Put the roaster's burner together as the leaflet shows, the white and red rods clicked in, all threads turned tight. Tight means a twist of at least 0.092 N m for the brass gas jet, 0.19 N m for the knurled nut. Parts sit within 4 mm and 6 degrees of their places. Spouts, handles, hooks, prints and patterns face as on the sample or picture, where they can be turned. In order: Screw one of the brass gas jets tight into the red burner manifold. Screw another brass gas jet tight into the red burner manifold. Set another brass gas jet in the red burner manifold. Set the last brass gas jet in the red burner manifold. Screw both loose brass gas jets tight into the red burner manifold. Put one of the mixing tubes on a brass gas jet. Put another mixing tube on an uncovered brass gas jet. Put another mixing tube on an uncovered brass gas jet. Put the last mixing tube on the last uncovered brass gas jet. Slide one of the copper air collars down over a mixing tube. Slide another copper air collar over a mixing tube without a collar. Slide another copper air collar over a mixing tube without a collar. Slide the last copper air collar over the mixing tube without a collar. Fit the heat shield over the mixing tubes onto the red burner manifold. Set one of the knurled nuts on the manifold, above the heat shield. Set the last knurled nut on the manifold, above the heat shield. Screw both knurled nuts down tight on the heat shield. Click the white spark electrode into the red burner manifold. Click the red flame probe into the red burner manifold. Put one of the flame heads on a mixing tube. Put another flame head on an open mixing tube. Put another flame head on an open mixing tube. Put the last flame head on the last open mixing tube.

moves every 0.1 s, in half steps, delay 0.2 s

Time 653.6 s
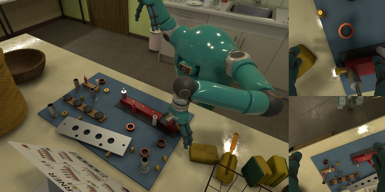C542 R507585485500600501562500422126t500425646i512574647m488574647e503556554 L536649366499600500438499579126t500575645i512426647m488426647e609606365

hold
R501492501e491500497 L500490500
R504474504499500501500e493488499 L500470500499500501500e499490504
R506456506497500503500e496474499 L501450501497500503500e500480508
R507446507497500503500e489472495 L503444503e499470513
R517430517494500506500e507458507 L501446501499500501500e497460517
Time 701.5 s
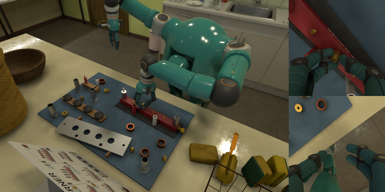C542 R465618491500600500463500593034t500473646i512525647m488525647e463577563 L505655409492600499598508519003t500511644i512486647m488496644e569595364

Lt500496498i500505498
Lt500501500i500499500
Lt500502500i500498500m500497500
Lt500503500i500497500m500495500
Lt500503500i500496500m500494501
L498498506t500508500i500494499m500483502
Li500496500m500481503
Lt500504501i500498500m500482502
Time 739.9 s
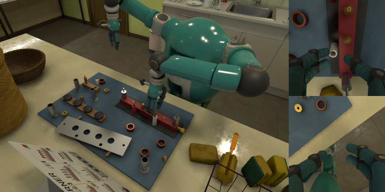C542 R465618491500600500463500593034t500473646i512525647m488525647e464577563 L518644392501600495557504582025t500522646i512479647m488479647e583580361

L509500436500430506500
L509498436500430503500
L512500436500430503500
L512502436500430503500
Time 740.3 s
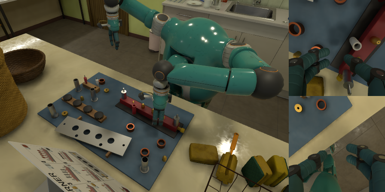C542 R465618491500600500463500593034t500473646i512525647m488525647e463577563 L520645378500600496507504600025t500522646i512479647m488479647e591580358

L510506437501430501500
L509510439501430501500e515502498
L509516439501430501500e514498499
L509522441500432503500e513506498
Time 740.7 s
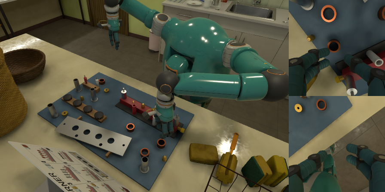C542 R465618491500600500463500593034t500473646i512525647m488525647e463577563 L523645364500600498455502589025t500522646i512479647m488479647e596581357

L508528449501436501500e510514495
L507528458501444501500
L505526467500454500500
L503514476500468500500
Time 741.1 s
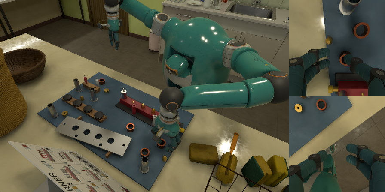C542 R465618491500600500463500593034t500473646i512525647m488525647e464577563 L524649353500600500421500561025t500522646i512479647m488479647e599582357

L502512486500480500500
L501506493500490500500
hold
hold
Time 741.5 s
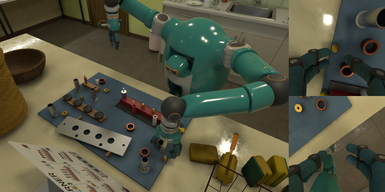C542 R465618491500600500463500593034t500473646i512525647m488525647e463577563 L525654347500600501407500537025t500522646i512479647m488479647e599584356

hold
L500510500
L500522497499500501500
L500536497
L501542499
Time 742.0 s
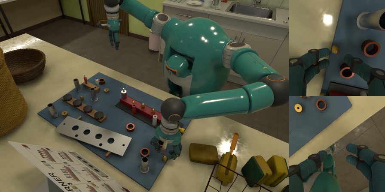C542 R465618491500600500463500593034t500473646i512525647m488525647e463577563 L525655347500600500407500537025t500522646i512479647m488479647e599585356

L500534500499502501500
L500522500
L500510500
hold
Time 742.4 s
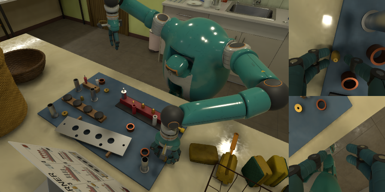C542 R464618491500600500463500593034t500473646i512525647m488525647e463577563 L525663346499600500407499537025t500522646i512479647m488479647e599588355

hold
Lt500495500i500504500m500504500
Lt500494500i500505500m500505500
Lt500494500i500505500m500505500
Lt500494500i500505500m500505500
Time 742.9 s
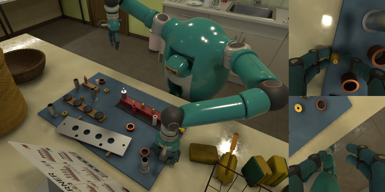C542 R465618491500600500463500593034t500473646i512525647m488525647e463577563 L525664346499600500407499537021t500519646i512481647m488481647e599589355

Lt500494500i500505500m500505500
Li500505500m500505500
Lt500497499i500502499m500502499
Lt500493497i500505498m500505498
